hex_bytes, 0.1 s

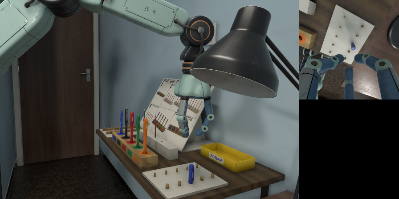R 111 158 585, -1 100 1, 37 1 -93, 26, tips 0 -21 147, 18 10 147, -18 10 147. Base. Camera 309, 0 13 99, 100 -2 0

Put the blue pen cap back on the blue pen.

8028318EA8007FF7BED16800800800800800800800800800800800800
